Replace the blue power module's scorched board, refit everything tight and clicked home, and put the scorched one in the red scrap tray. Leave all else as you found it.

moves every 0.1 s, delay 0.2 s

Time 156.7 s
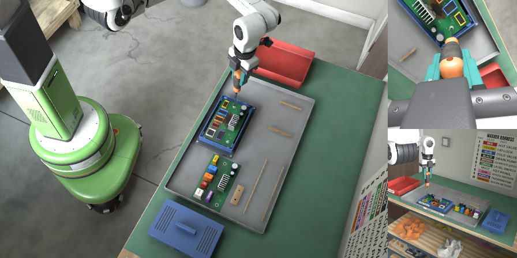C560 R537749444499600498432500574031e503698520

R497501500500448501500e498509499
R497501500500447501500
R497501499500447501500e500498501
R497501499500448501500e501495500
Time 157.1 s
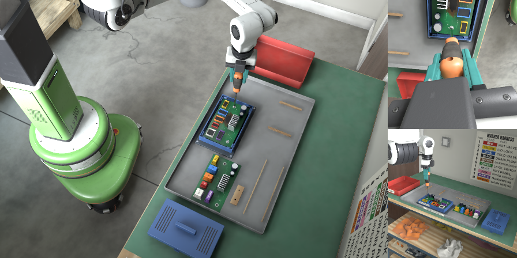C560 R536749444500600498400501508031e502701520

R498501498500448501500
R498501498500448501500e502505496
R498501498500448501500e504493498
R498501498500449501500
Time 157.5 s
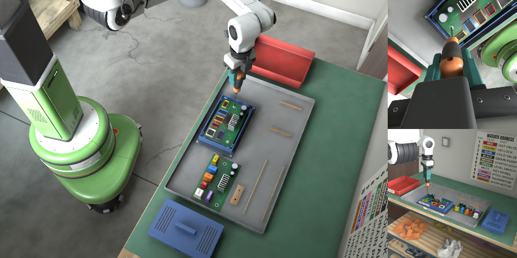C560 R535749444502600498423500437031e502702520

R499501497500449501500e502505497
R500501497500448501500e504499496
R500501497499448501500e504493498
R501501498499448500500
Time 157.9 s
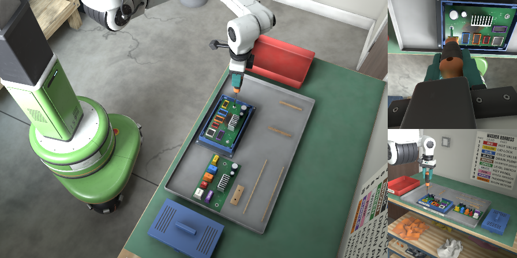C560 R535749443503600500486500401031e503701519

R501501498500449500500e503503496
R502501498500449501500e504494498
R502501499499448500500e503493498
R502501499499448500500
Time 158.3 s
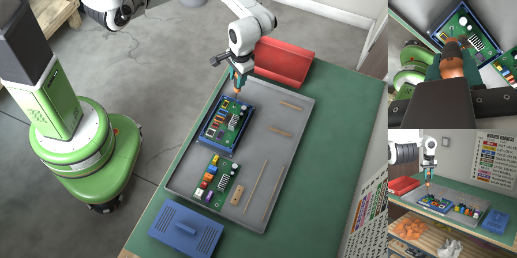C560 R535749442502600502558500418031e504700518

R502501499500452500500
R501501499500469500500
R500501500
R500501500499498500500
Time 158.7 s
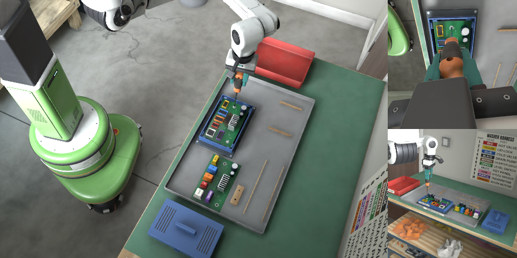C560 R536749442500600503598500478031e505700516

hold
hold
R499497500
R500491500e501491502
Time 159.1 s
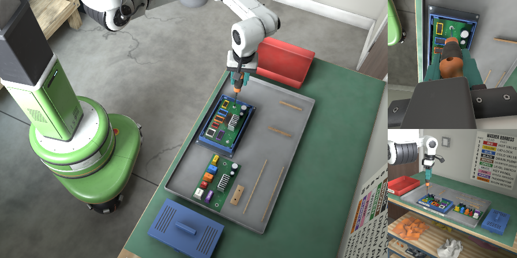C560 R536749442500600503599500489031e505701516

R502480500500501500500e505479501
R507474500502503499500e509473497
R526485501510508496500e519474483
R546500502519514492500e528479467
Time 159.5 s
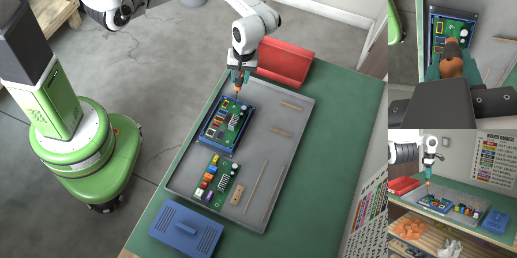C560 R536745442500600502599500489031e506697517

R557508502524517491500e530485459
R557509503525517492500e528476457
R548510502522515494500
R536512502518512496500e518475466
